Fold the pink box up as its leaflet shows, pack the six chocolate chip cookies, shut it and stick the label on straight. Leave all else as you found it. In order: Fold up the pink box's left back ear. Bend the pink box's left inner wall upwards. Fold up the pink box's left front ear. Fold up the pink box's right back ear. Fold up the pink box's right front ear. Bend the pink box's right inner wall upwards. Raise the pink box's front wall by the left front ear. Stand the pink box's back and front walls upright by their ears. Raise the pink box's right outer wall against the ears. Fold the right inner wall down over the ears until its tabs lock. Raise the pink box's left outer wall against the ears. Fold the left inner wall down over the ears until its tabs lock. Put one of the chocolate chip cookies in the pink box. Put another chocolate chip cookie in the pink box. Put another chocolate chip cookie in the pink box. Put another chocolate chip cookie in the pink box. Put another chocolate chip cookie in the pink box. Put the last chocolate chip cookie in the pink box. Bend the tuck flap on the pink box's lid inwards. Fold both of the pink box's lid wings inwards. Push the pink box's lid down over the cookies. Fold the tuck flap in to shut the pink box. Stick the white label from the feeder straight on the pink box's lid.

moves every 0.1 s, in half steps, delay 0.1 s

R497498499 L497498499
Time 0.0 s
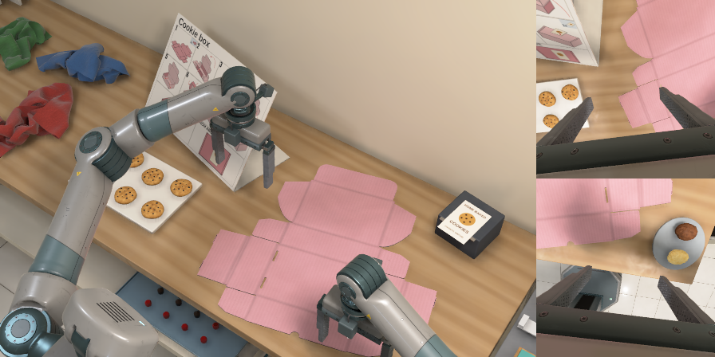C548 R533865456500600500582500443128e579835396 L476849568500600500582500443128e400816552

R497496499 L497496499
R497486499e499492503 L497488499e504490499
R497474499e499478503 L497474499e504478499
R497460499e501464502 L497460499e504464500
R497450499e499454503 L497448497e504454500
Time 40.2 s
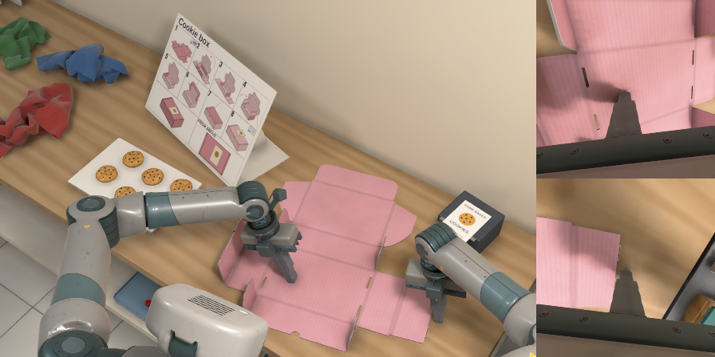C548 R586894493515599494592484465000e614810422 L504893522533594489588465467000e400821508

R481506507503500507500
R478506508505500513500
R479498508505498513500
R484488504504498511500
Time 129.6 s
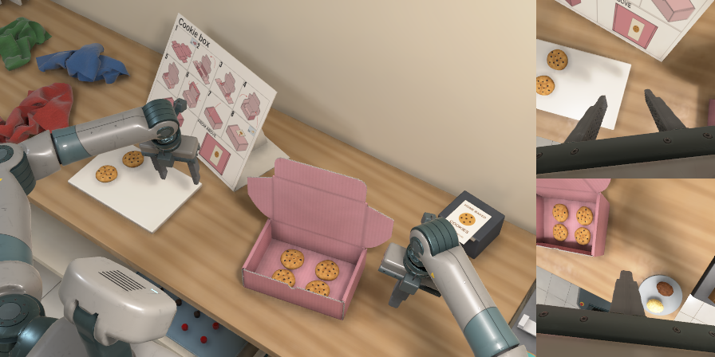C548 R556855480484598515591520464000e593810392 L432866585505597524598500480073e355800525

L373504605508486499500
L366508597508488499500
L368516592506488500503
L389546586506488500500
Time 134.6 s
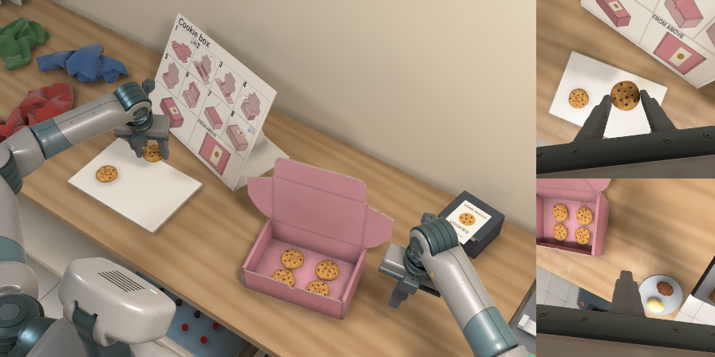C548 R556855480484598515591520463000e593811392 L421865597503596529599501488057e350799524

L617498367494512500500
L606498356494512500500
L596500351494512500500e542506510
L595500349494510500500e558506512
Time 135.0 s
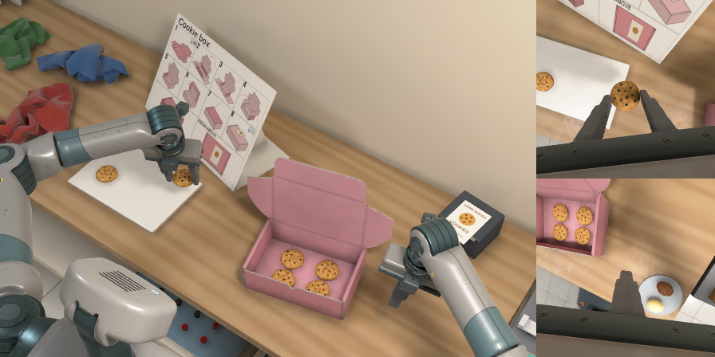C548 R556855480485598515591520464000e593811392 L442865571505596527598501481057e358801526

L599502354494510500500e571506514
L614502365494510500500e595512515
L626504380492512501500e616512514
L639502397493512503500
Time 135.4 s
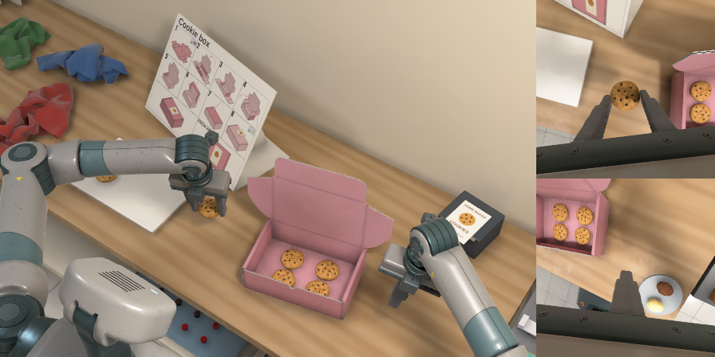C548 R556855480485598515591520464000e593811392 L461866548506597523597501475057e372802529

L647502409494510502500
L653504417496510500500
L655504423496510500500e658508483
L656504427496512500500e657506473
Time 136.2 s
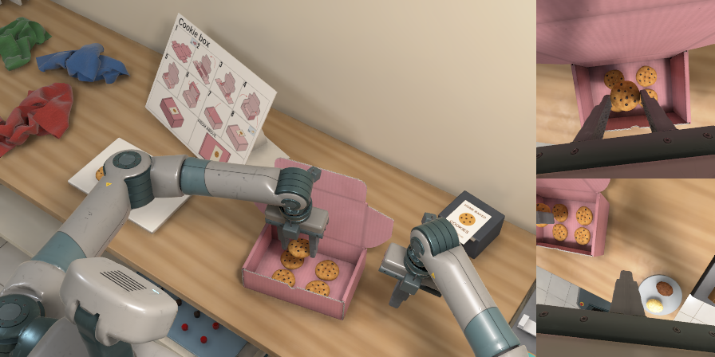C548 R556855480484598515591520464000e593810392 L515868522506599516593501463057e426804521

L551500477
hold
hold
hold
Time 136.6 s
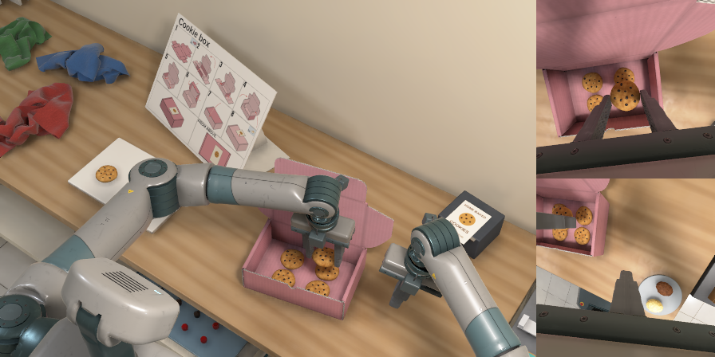C548 R556855480484598515591520464000e593811392 L521868519506599516592500462057e432804518

hold
hold
L497498499
L494498500
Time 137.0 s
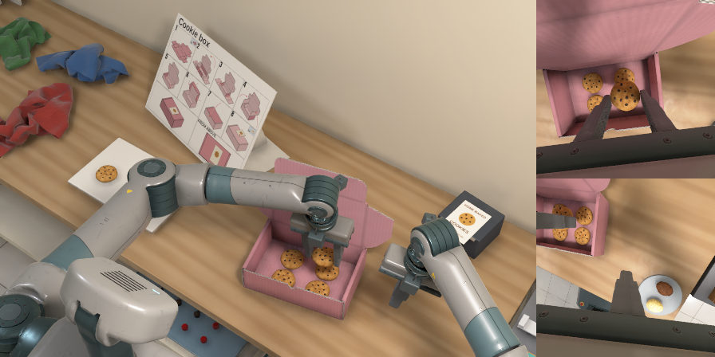C548 R556855480484598515591520464000e593811392 L522868519506599516592500462057e432804518

L494498500
hold
hold
hold
L497536499
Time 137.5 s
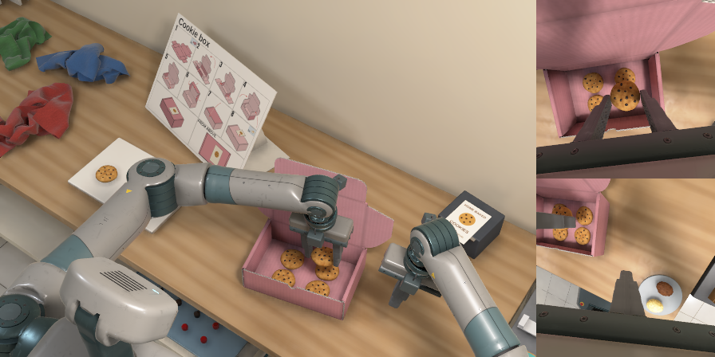C548 R556855480484598515591520464000e593811392 L521868519507599516592500462057e432804518

L496572500
L496596500
L496588500e502546489
L497568499
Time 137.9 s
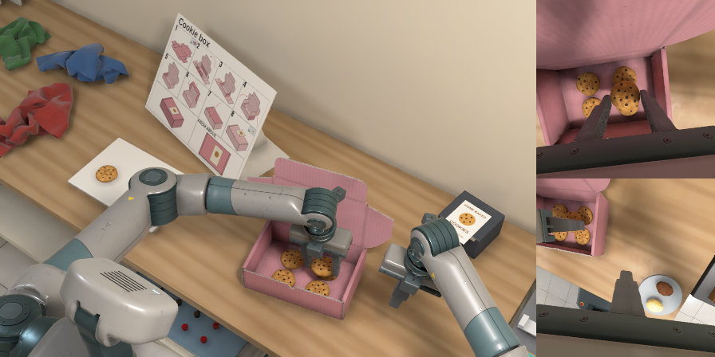C548 R556855480484598515591520464000e593811392 L521882519506599515592500462057e432812516

L497548499
L497526499
L496512500502500499513
hold
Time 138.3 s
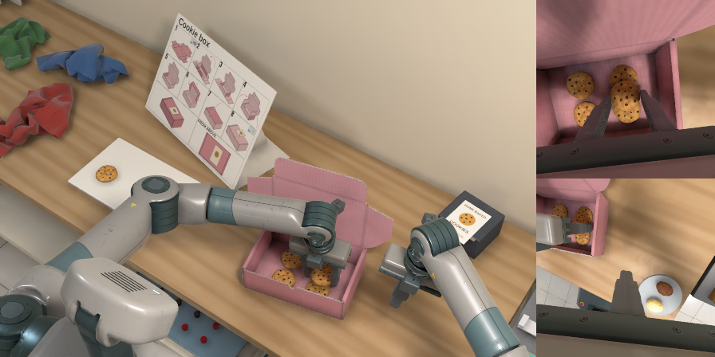C548 R556855480484598515591520464000e593811392 L521888519506599516592500462062e432815515

L497498499
hold
hold
hold
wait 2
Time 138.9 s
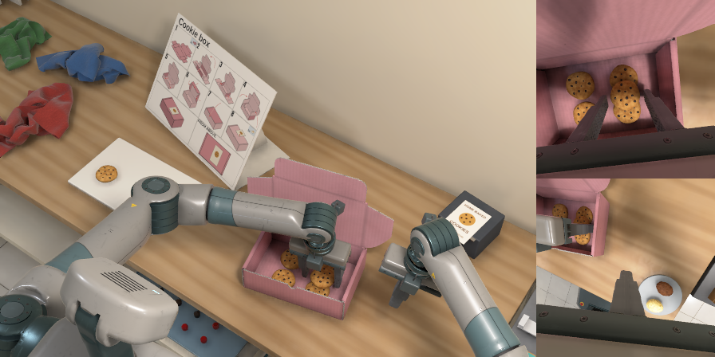C548 R556855480484598515591520464000e593811392 L521888519506598516592500462070e432815515

L496498500
L494496500
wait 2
L497498499
hold
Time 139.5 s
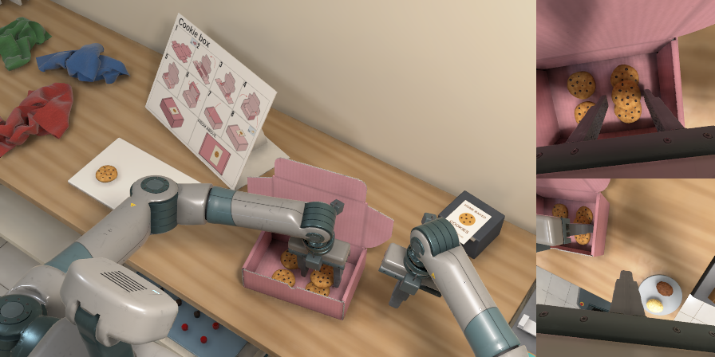C548 R556855480484598515591520464000e593811392 L521888519507598516592500462070e431815516

hold
L497458499
L494416500
L476378509
L449378519e457434533
L407410537e418452544
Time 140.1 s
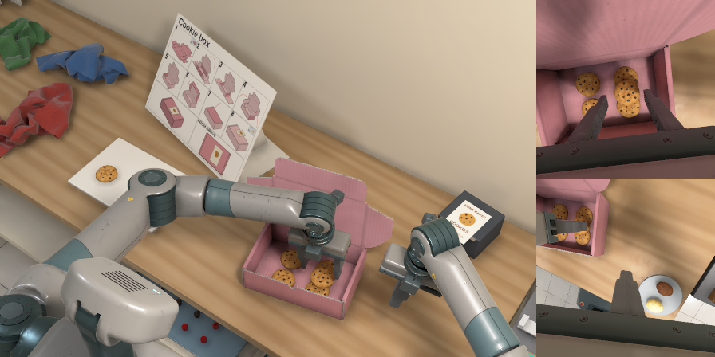C548 R556855480484598515591520464000e593811392 L520877519507598517592500462070e430810518

L372450552e379476547
L346482562498500501500e357492545
L339494567
L339496567498498501500
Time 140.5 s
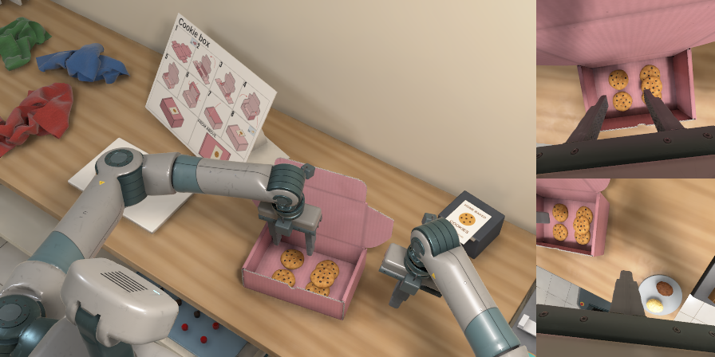C548 R556855480484598515591520464000e593811392 L498866529507598517592500461070e405803527

L342496568498494501500
L344498573499490503500e355492507
L345498577499486503500
L347500583501484502500
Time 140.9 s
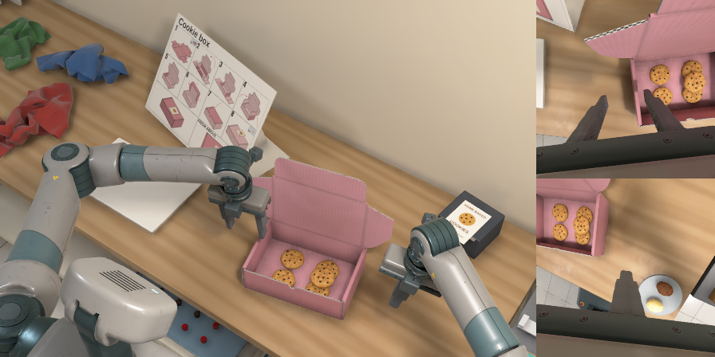C548 R556855480484598515591520464000e593811392 L471865541507598516594500465070e379802529

L351500586500484500503
L354498589500484500500
L355498593500484500500e393490476
L356500595501484502500e407490475
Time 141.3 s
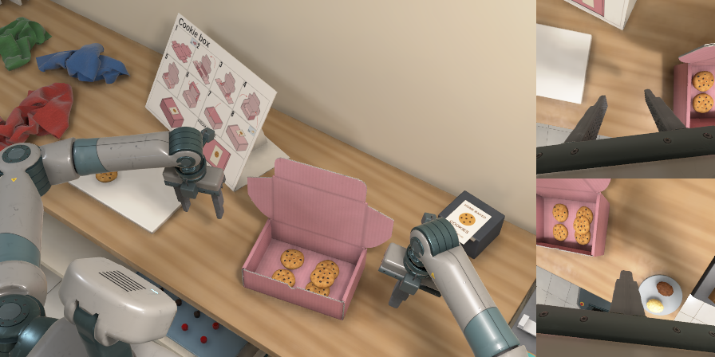C548 R556855480484598515591520464000e593811392 L446865556505598517596499474073e357801526

L359500598501484502500e418486475
L361502597501484502500
L362502599500484500500
L362504599500484500500
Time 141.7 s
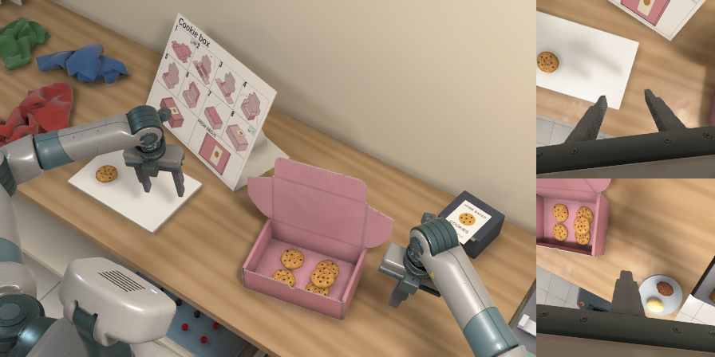C548 R556855480484598515591520464000e593811392 L421866573503599517599500483073e343800521

L361506597502482499503
L362508599503482501500e471496485
L366516597503484501500e487498494
L385544588503484501500e505508502
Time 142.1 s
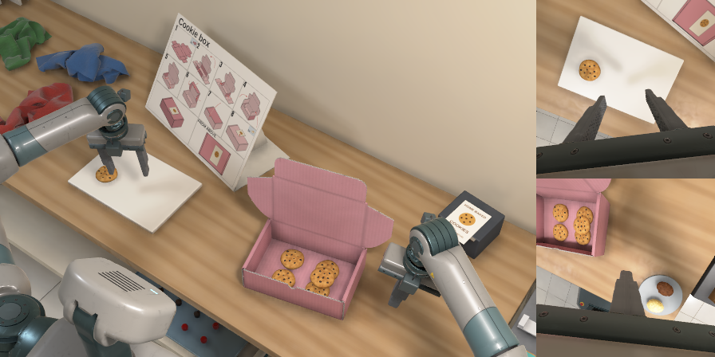C548 R556855480485598515591520464000e593811392 L400867589502599517600499492076e337800518

L412570573503484501500e522528509
L449564547
hold
L497508503
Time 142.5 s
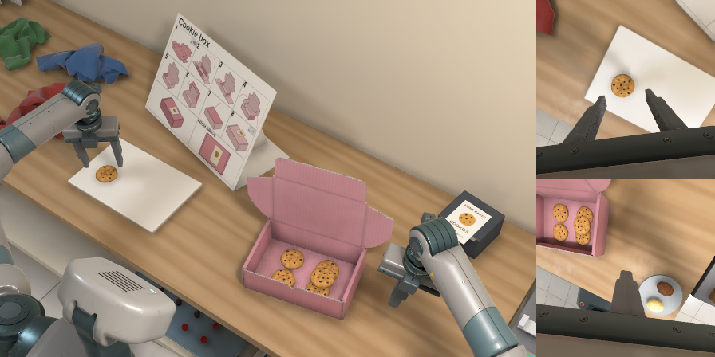C548 R556855480485598515591520463000e593811392 L383877603500599516600499501076e338803519

hold
hold
hold
hold
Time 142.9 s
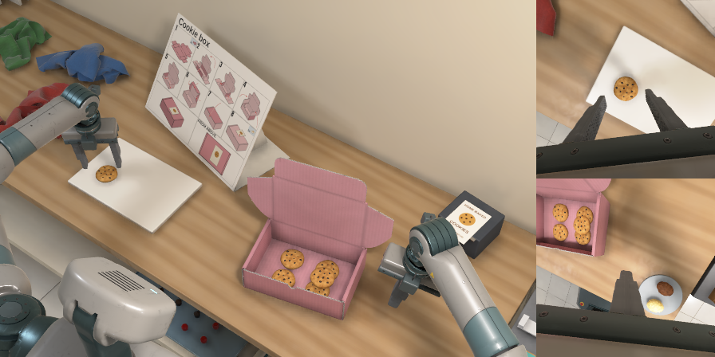C548 R556855480485598515591520464000e593811392 L383878603500598518600500501076e338803518

L504498499
L506498498
hold
hold
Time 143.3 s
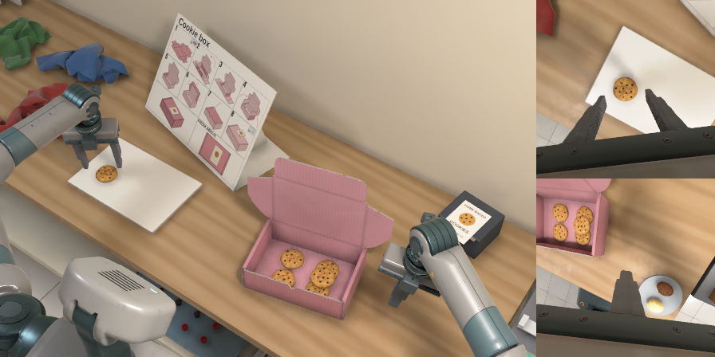C548 R556855480485598515591520464000e593811392 L383878603500598518600500501076e338803519

hold
L498528507
L497558514
L496574512
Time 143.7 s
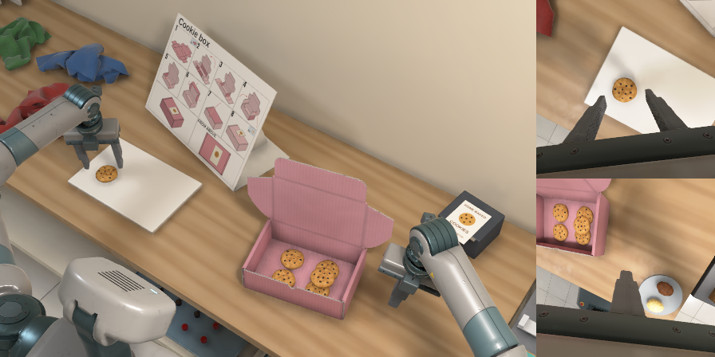C548 R556855480485598515591520464000e593811392 L383882604500598517600500501076e340805519

L498560507
L498534501
hold
hold
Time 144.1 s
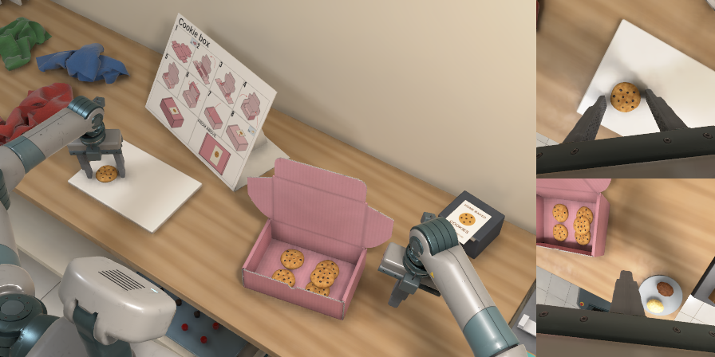C548 R556855480485598515591520464000e593811392 L383890605500598517600500501076e342809519

L501498497500500500497
hold
L501498497500500500497
hold
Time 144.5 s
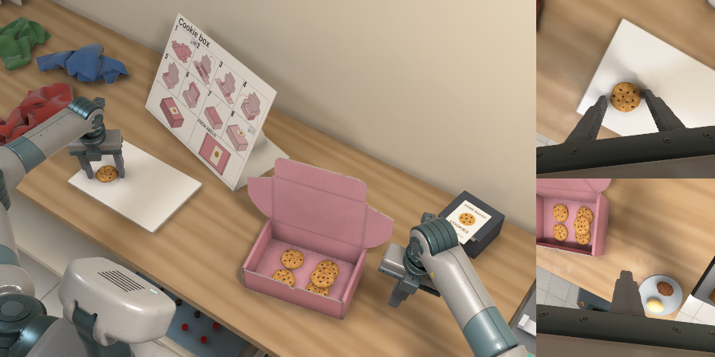C548 R556855480485598515591520464000e593811392 L383890605500598517600500501070e343809520

L499498498500500500497
hold
L499498498500500500497
hold
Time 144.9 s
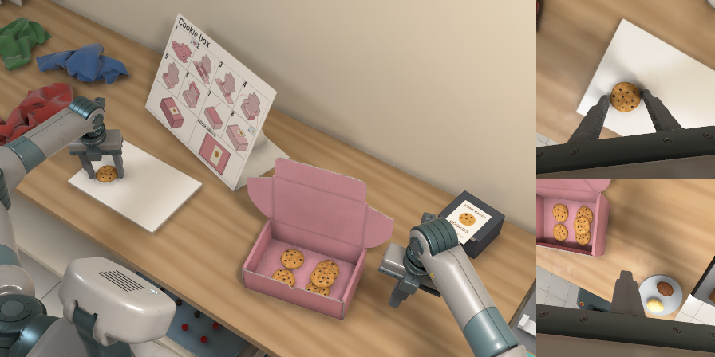C548 R556855480485598515591520464000e593811392 L383890605500599517600500501064e343809520

L499498498500500500497
hold
L499498498500500500497
hold
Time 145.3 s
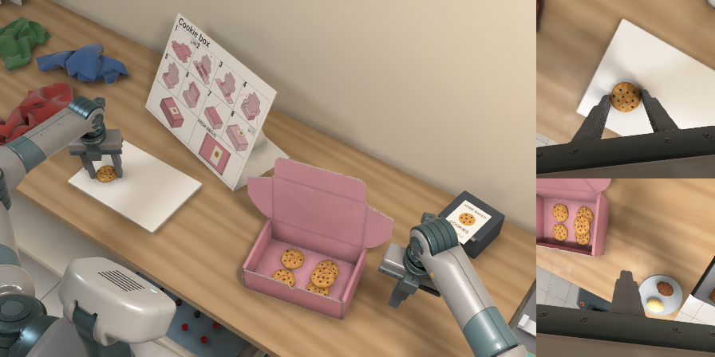C548 R556855480485598515591520464000e593811392 L383890605500599517600500501058e343809520

L501498497502500499497
hold
hold
L501498497500500500500
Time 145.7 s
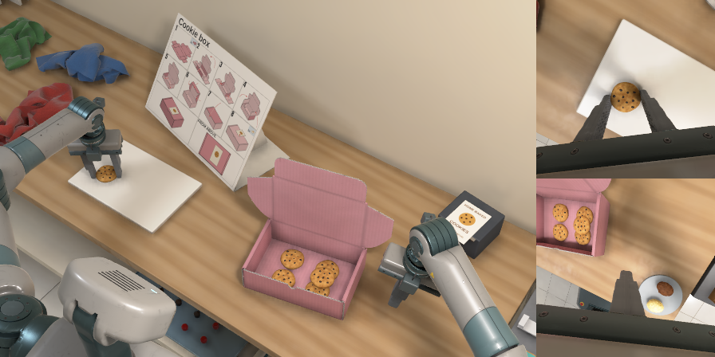C548 R556855480485598515591520464000e593811392 L383890605500598518600500501057e342809519

hold
hold
L500442496
L506388487e484452502
L525356463500502500500e471436498
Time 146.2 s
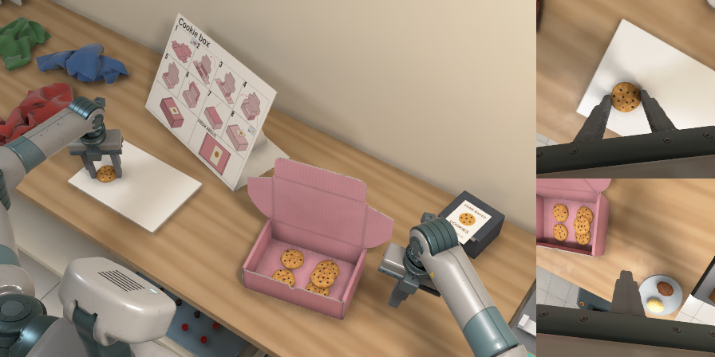C548 R556855480485598515591520463000e593811392 L383887605500598517600500501057e341806519

L548372433500506500500
L583416409500510500500
L610452401500512500500
L630482398498514501500
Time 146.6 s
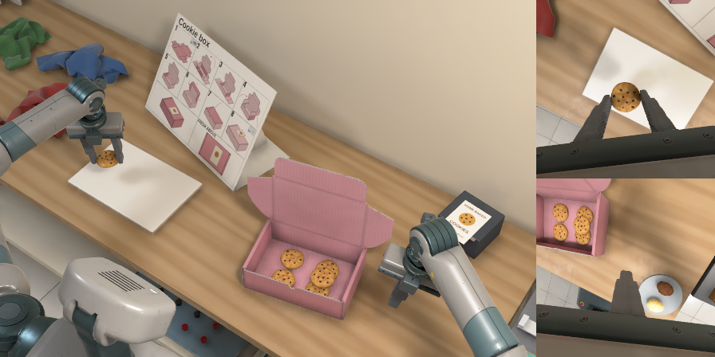C548 R556855480485598515591520464000e593811392 L392866595501598519600500497057e336799518

L639494399497514499500e541504519
L640500396497514499500e554502525
L640500396497514499500
L640500396498516501500
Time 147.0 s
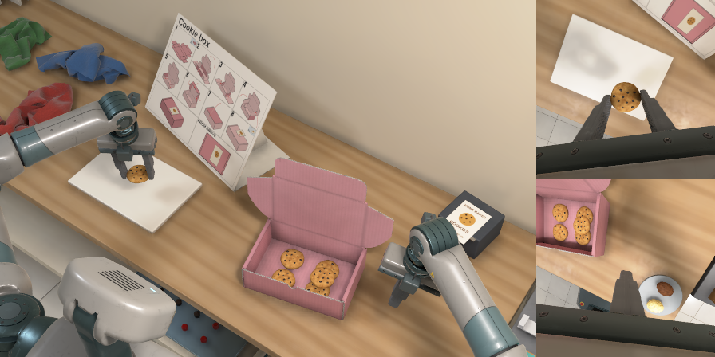C548 R556855480484598515591520464000e593811392 L416865578502598518599500489057e343799521

L639498397498516501500
L639500399497514499500
L640500401497514499500e604512527
L641500402499514498500e612510524
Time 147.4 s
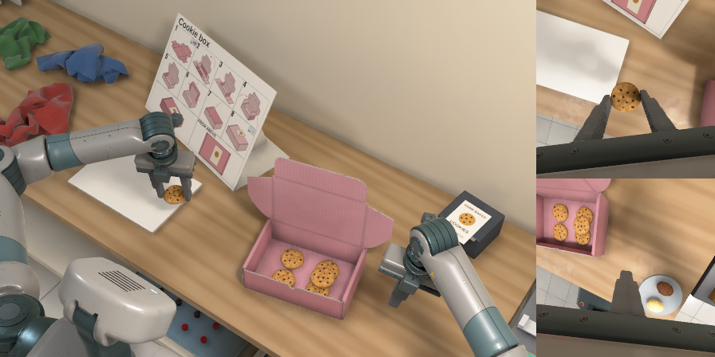C548 R556855480485598515591520464000e593811392 L440865560503598517598500481057e358801526

L642498406500514500500e625508521
L644500410500514500500e630508516
L646502416499514498500
L647504419499514498500
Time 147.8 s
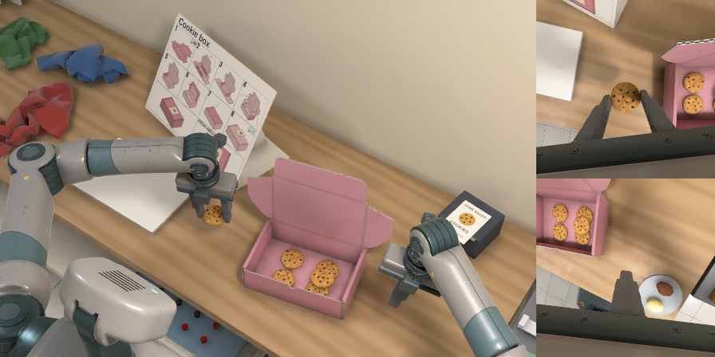C548 R556855480485598515591520464000e593811392 L465866545504598517596501472057e380802529

L648506423499514498500
L652508426500514500500
L644510433500514500500e647506475
L602508453
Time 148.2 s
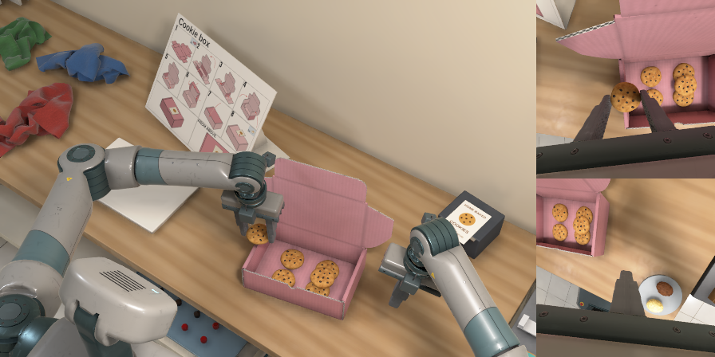C548 R556855480485598515591520464000e593811392 L491867532505599516594501465057e406805527

L549502477501506497500
hold
hold
L496498500
